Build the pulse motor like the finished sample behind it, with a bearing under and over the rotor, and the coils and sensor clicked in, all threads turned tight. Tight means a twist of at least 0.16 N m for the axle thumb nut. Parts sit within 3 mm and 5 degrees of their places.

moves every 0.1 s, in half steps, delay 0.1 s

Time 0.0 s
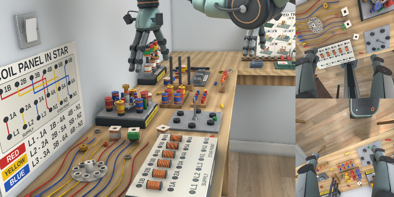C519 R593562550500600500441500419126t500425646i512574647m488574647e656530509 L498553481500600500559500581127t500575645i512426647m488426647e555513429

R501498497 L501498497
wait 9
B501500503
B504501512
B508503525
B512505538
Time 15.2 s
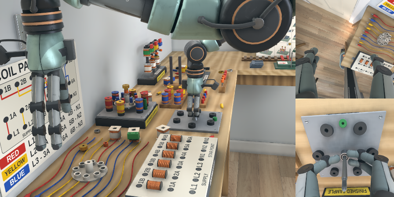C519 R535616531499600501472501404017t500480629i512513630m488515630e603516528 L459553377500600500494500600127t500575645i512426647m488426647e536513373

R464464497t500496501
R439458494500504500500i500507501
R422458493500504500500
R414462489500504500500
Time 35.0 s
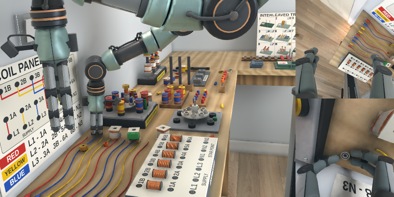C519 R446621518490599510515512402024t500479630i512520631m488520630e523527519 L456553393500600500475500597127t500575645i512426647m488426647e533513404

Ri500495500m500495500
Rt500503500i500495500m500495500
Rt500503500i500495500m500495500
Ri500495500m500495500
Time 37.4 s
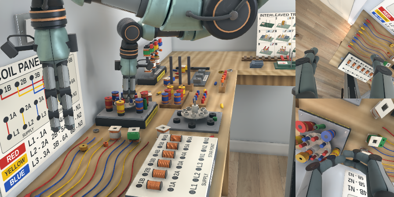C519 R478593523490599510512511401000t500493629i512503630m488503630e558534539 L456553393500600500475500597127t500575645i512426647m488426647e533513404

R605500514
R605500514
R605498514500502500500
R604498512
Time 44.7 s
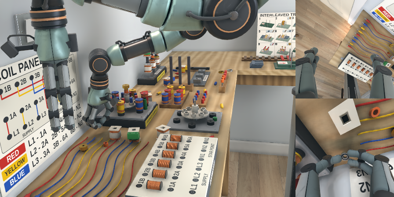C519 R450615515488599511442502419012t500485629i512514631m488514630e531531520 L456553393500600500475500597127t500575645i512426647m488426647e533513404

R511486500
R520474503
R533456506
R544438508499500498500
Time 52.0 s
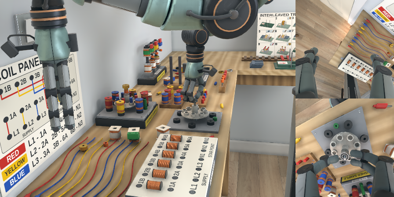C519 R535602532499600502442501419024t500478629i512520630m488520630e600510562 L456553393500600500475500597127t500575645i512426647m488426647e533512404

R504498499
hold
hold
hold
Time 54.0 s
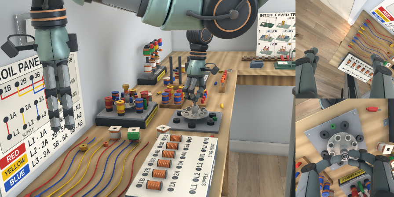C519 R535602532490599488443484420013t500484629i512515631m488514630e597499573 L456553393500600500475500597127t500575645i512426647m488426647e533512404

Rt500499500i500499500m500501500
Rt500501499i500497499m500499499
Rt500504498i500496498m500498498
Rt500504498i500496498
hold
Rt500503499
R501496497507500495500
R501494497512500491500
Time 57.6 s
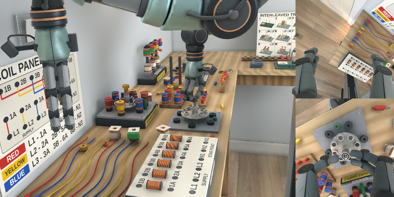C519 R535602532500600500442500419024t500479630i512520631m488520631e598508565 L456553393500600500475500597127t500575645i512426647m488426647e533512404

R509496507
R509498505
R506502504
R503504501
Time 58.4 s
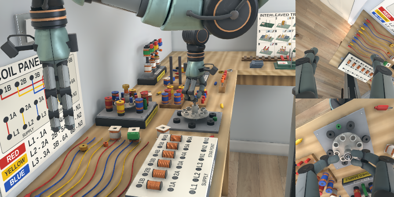C519 R536602533500600500442500419025t500479630i512521631m488521631e598506567 L456553393500600500475500597127t500575645i512426647m488426647e533512404

Rm500498500
hold
hold
R502500499t500496500i500501500m500503500
R499500496500500500500i500502499m500503499
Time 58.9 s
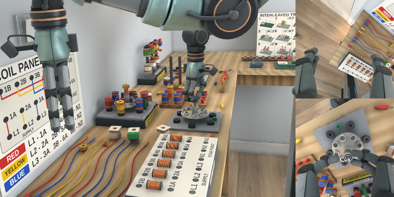C519 R536603533500600500442499419025t500479630i512521631m488521631e598506567 L456553393500600500475500597127t500575645i512426647m488426647e533512404

R495502493495500504500m500504499
R497502493492500507500i500502500m500502500
R500502496490500508500
R500502496490500508500
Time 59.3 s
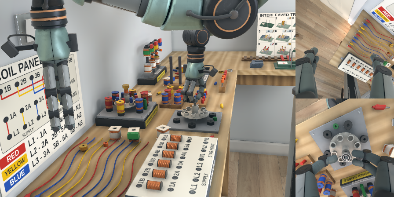C519 R535604532497600496442495419031t500475630i512523630m488524630e598506567 L456553393500600500475500597127t500575645i512426647m488426647e533512404

R499502498490500506500
R502502499491500506500
R503502501495500504500
hold
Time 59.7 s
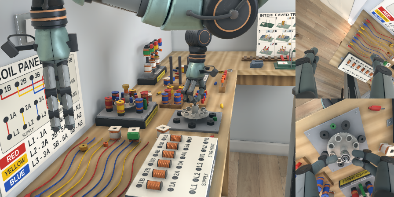C519 R535604532492599489442487419032t500475630i512523630m488524631e598503570 L456553393500600500475500597127t500575645i512426647m488426647e533512404

hold
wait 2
Rt500505500i500496500m500496500
Rt500506500m500495500
Ri500495500m500495500
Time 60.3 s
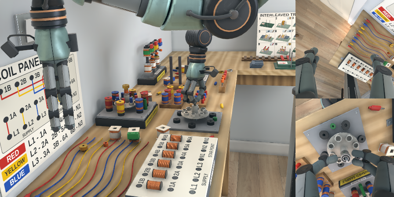C519 R535605532492599489442486419028t500477630i512522630m488523631e598503570 L456553393500600500475500597127t500575645i512426647m488426647e533512404

Rt500503500i500495500m500495500
Rt500502500i500495500m500495500
Rt500502500i500495500m500495500
Rt500503500i500500501m500495500
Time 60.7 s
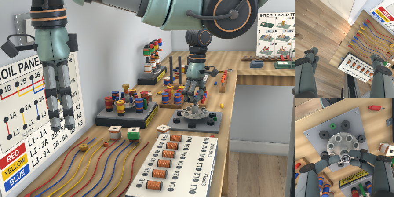C519 R535605532492599489442486419018t500482630i512517630m488517631e598503570 L456553393500600500475500597127t500575645i512426647m488426647e533512404

Rt500503500i500501500m500495500
Rt500504500m500495500
Rt500499499i500499499m500500499
Rt500509494i500490496m500493496
Rt500518487i500482491m500485490
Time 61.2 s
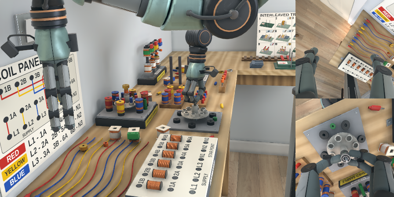C519 R535605532492599489442486419014t500484630i512517631m488513631e598503570 L456553393500600500475500597127t500575645i512426647m488426647e533512404

Rt500521485i500481489m500482489
Rt500516489i500485491m500486491
Rt500514490i500486492m500487492
R501496497504500499500t500514491
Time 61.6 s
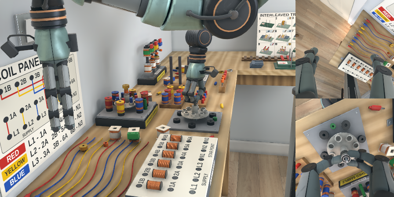C519 R535605532492599489442487419009t500487628i512514630m488511629e598503570 L456553393500600500475500597127t500575645i512426647m488426647e533512404

R501496497507500495500
R501496497510500492500
R503496497513500490500
R503496497513500490500
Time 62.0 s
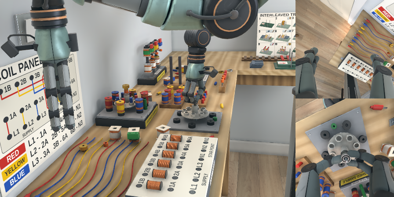C519 R535605532495600493442492419009t500487628i512514630m488511629e598505568 L456553393500600500475500597127t500575645i512426647m488426647e533512404

R503496497512500491500t500516489i500485491m500486491
R502496499508500493500t500518487i500483490m500484490
R504496499505500496500t500520485i500481488m500482488
hold
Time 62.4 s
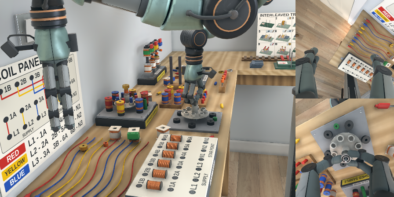C519 R535605532502600501442502419009t500487628i512514630m488511629e598511562 L456553393500600500475500597127t500575645i512426647m488426647e533512404

Rt500517488i500484490m500485490
Rt500514491i500486492m500487492
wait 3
R502498499496500500500
R502498499491500499500
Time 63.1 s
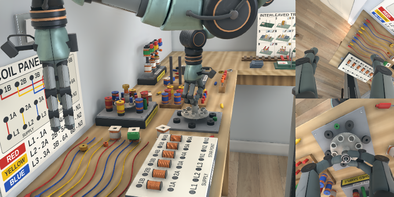C519 R535605532502600502442503419009t500487628i512514630m488511629e599511561 L456553393500600500475500597127t500575645i512426647m488426647e533512404

R502500499
R502504499496500501500
R502506499
R502510499t500516490i500484490m500485491
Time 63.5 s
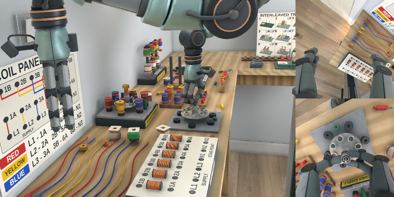C519 R535605532502600498442500419009t500487627i512514630m488511629e597509564 L456553393500600500475500597127t500575645i512426647m488426647e533512404

R502514499t500518488i500482489m500483490
R502514499t500521486i500481488m500482488
R503512501i500482490m500482489
hold
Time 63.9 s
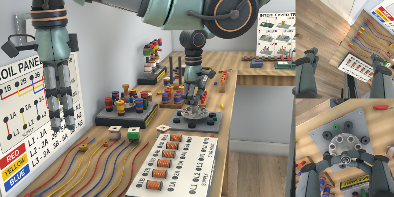C519 R535606532502600497442499418008t500486627i512513627m488510628e597510564 L456553393500600500475500597127t500575645i512426647m488426647e533512404

Ri500483491m500483490
hold
Rt500516490i500487494m500487493
R503506501t500506497i500495498m500495498
R503500501t500499500i500500501m500500501
Rt500498500i500501500m500502500
R504500500t500498499i500502500m500503500
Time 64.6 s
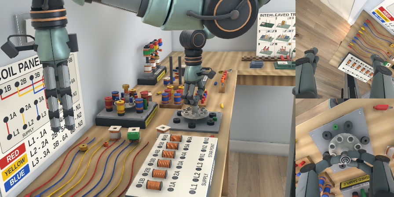C519 R535606532502600497442499418010t500485628i512513628m488511628e597510564 L456553393500600500475500597127t500575645i512426647m488426647e533512404

R504498500t500497500i500503500m500503500
R503496501t500495501i500506501m500508501
R502492499503500501500t500495502i500507503m500509502
R501488497i500507503m500508502
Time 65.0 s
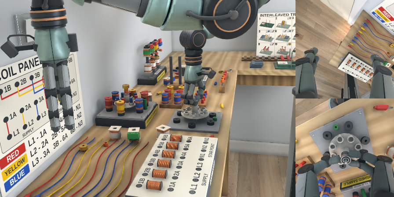C519 R535606532502600498442499419018t500481628i512517628m488515629e597510564 L456553393500600500475500597127t500575645i512426647m488426647e533512404

R501486497501500504500i500502502m500503501
R501484497501500504500
R502488499
R502492499501500502500i500499500
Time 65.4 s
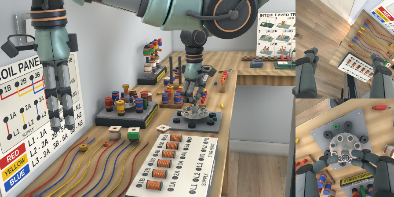C519 R535603532500600499442499419027t500478629i512522631m488522630e598508565 L456553393500600500475500597127t500575645i512426647m488426647e533512404

hold
hold
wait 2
Rt500504500i500496500m500496500
Rt500505500i500495500
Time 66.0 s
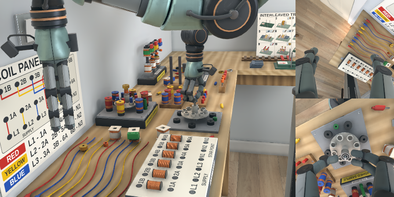C519 R535602532500600499442499419027t500478629i512521631m488522630e598508565 L456553393500600500475500597127t500575645i512426647m488426647e533512404

Ri500495500m500496501
Rt500503501i500495500m500496501
Rt500502500i500495500m500495500
Rt500503500i500495500m500495500
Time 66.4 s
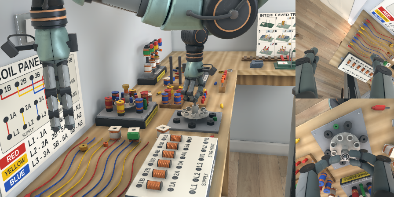C519 R535602532500600499442499419017t500482629i512516631m488517631e598508565 L456553393500600500475500597127t500575645i512426647m488426647e533512404

Rt500503500i500499500m500495500
Rt500504500i500500499m500495500
Rt500499500i500499499m500499500
Rt500509494i500490495m500492495
Rt500518487i500482490m500484489
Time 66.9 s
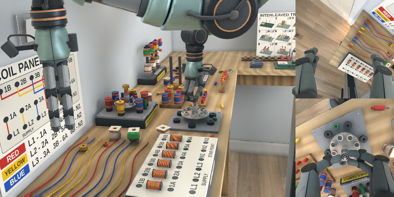C519 R535602532500600499442499418012t500485629i512514631m488513631e598508565 L456553393500600500475500597127t500575645i512426647m488426647e533512404

Rt500521484i500480488m500481487
hold
Rt500522483i500478487m500479486
R502502499t500523483
R502506499t500524481i500477485m500478484
R502512499t500525479i500476484m500477483
R502516499
R502520499m500477484
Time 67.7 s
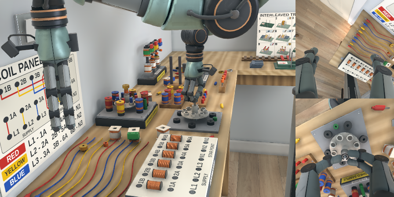C519 R535603532499600499442499418011t500485629i512514631m488513631e598508565 L456553393500600500475500597127t500575645i512426647m488426647e533512404

R502520499
R502518499
R503516501
hold
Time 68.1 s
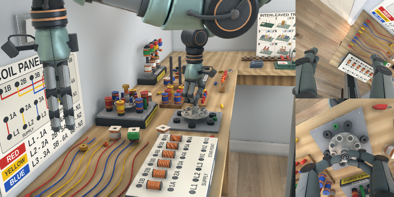C519 R535604532500600499442499418011t500485629i512514631m488513631e598509564 L456553393500600500475500597127t500575645i512426647m488426647e533512404

hold
hold
R502514499
R502520499
R502524499
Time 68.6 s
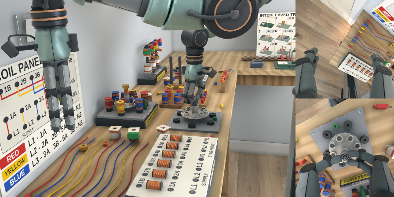C519 R535605532500600499442499418011t500485629i512514631m488513631e598510563 L456553393500600500475500597127t500575645i512426647m488426647e533512404

R502528499
R502526499
R503528501
Rt500525482i500476485
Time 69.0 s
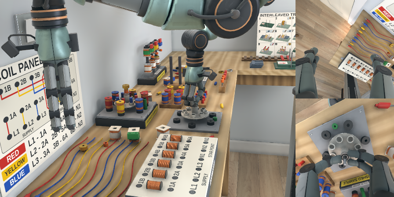C519 R535607532499600500442499418012t500485627i512514631m488513631e599511561 L456553393500600500475500597127t500575645i512426647m488426647e533512404

hold
hold
Rt500524484i500479487m500480487
hold
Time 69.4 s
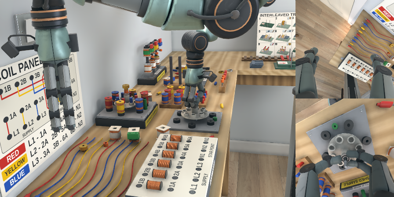C519 R535608532500600500442499418008t500485627i512511628m488510628e599512561 L456553393500600500475500597127t500575645i512426647m488426647e533512404

Rt500519489i500484492m500485492
R502506499t500507497i500494498m500494498
R502500499t500499500i500500501m500500501
R502500499t500498500i500502500m500502500
R502498499t500497499i500503499m500503499
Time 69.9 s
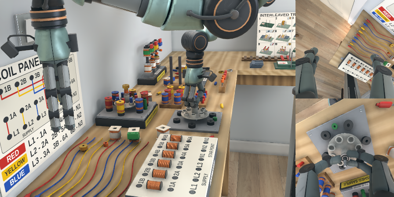C519 R535608532500600499442499418011t500484627i512512630m488511630e599512561 L456553393500600500475500597127t500575645i512426647m488426647e533512404

R502492499t500496499i500504499m500504499
R502480499t500494501i500507500m500508500
R501460497t500497502i500507500m500508500
R502446499i500504501m500505501
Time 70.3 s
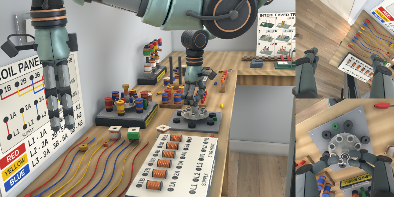C519 R535605532500600499442499419022t500479627i512518629m488517629e599510562 L456552393500600500475500597127t500575645i512426647m488426647e533512404

R504450500m500502501
R503464501t500500501i500500501
R502480499
hold
